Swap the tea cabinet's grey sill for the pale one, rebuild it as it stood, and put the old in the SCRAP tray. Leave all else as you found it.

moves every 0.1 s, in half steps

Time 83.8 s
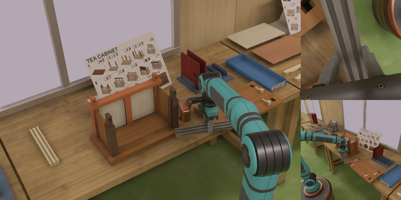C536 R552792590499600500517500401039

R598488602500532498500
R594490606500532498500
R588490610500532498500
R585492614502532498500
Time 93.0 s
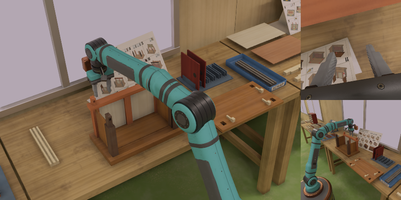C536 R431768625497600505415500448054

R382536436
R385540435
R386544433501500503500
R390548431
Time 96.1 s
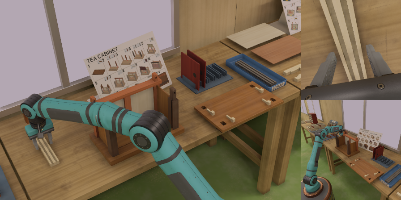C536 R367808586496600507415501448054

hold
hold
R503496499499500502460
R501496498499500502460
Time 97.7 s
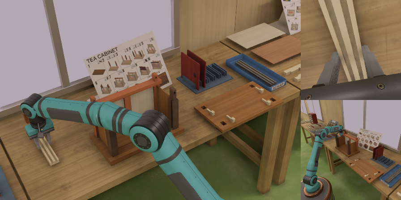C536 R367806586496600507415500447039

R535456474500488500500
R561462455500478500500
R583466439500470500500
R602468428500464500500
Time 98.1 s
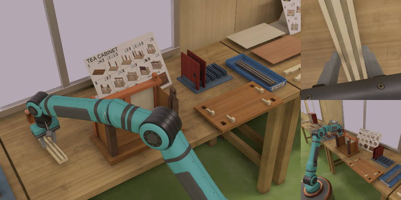C536 R375801580495600507421500438039

R610470421500462500500
R612472420500462500500
R612472420500460500500
R613474419500460500500
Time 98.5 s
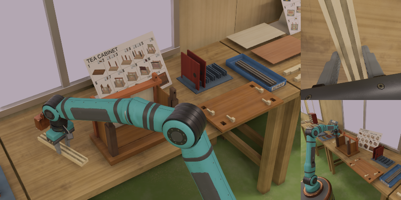C536 R396796565493600506440501420039

R614476419500460500500
R616478421499460498500
R614482422497460499500
R616488424497458499500
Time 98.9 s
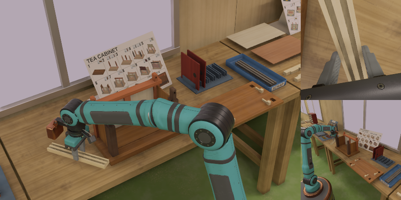C536 R416793552492600504461500408039

R618492426498458501500
R624498433500456500500
R628502445500456500500
R633506464500456498500
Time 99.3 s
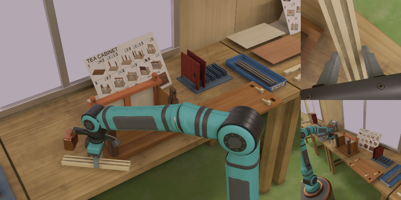C536 R434793542491600502483500401039

R635508485500456498500
R635510506500456498500
R633510527500456500500
R631510544500456500500
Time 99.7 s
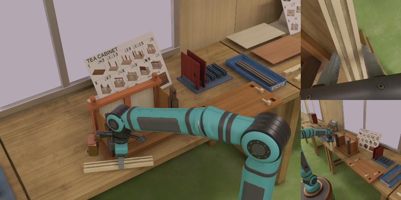C536 R460795542491600499513500401039

R625508559500458500500
R618510573500458498500
R607508587500458498500
R591512601501456498500
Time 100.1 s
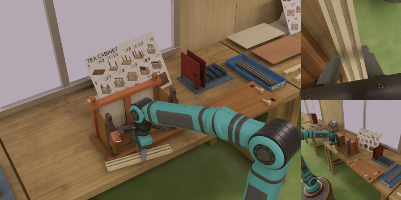C536 R479797555491600496538500408039

R574510611501458498500
R548512612501464498500
R525510606501474498500
R506506586503484499500
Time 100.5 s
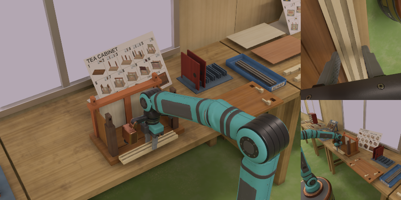C536 R487800573493600494557500418039

R494502563
R493500534
hold
R499498504
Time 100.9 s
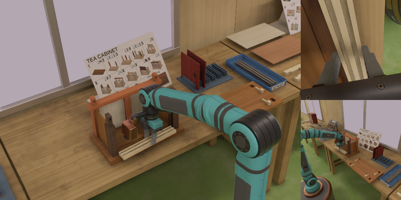C536 R486800579493600495558500419039

hold
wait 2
R501498498
R500498497
hold
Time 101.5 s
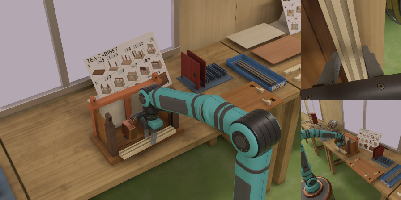C536 R486800579493600495558500419039

hold
R500498500
hold
hold
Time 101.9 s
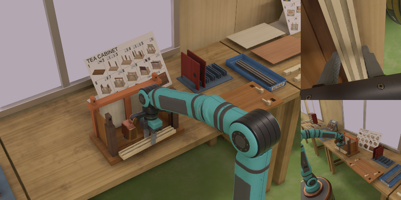C536 R486800579493600495558500419039

R506498502
R510496507498502499500
R509498509
R504498508500506500500
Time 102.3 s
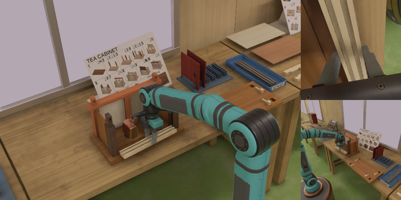C536 R487800581493600495557499418039

R498500506500508500500
R494500508500508500500
R488500518495508497500
R481498529490506493500
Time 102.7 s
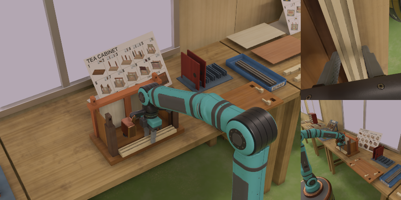C536 R485801583494600494553498415039

R479498534485504490500
R480498532484502488500
R487500520
R495502509495500492500
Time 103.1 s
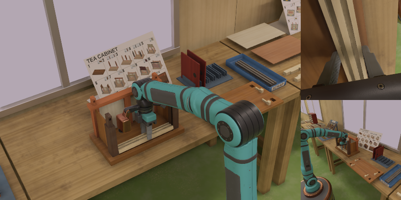C536 R482801588500599486552488415039

R500502500
R501502498
hold
R499500497
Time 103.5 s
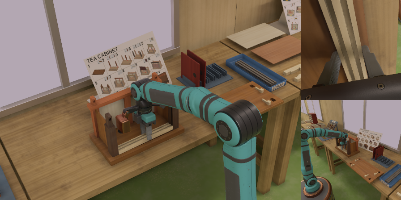C536 R482802588501599486552487415039

R499500497501500503500
R498502499500500504500
R499502502
R498502503
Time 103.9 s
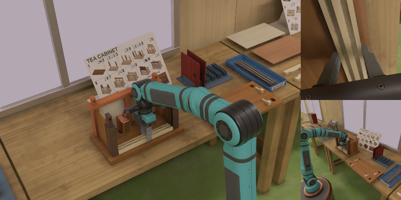C536 R482802588499599485552488415039

R499500502504500505500
R502500501511500509500
R501502498516500512500
R501502498516500512500
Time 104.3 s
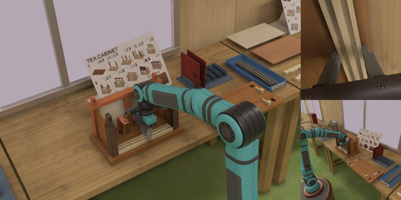C536 R482803588495600491552495415039

R501504498512500507500
R501504498
hold
hold
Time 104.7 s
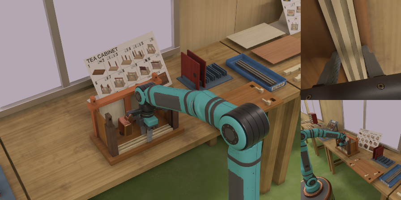C536 R482804588493600495552500415039

R501500498500500500513
hold
hold
hold
R503494499
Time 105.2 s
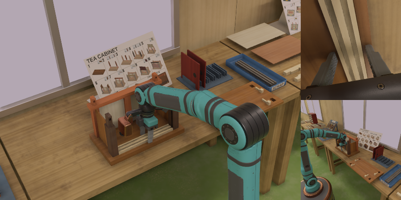C536 R482804588493600495552499415052

R503482499
R503464499500504500473
R504432498500514500500
R508404498500524500500
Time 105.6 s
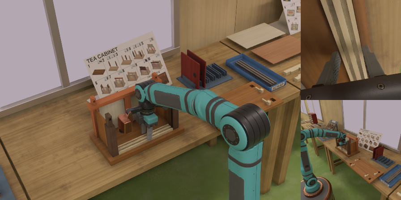C536 R482801588493600495551499414040

R513384501501536498500
R520380509499542497500
R526380521499546497500
R533386536499546497500
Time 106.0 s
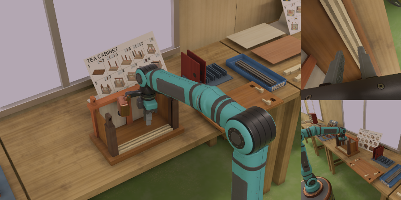C536 R485779589493600497529499404025

R543398557499546496500
R552410576499544496500
R560430595501542496500
R563444604500540498500
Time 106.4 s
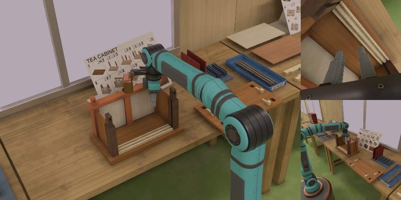C536 R491765599494600498506498400025

R565462614500538498500
R566472618500538498500
R565480621500538496500
R565486622501538496500
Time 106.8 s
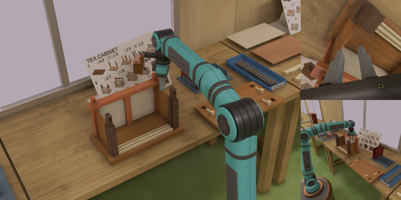C536 R503757621494600498480497402025

R562490622501536496500
R560496623501536496500
R560498623501536496500
R559500625501538497500
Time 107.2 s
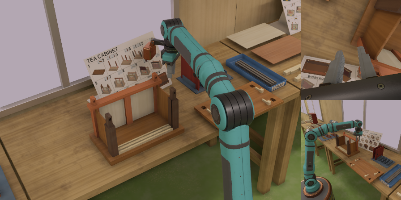C536 R514756642496600499459498409025

R561502624501538497500
R560502622501536497500
R558504624501536497500
R557506623501536497500
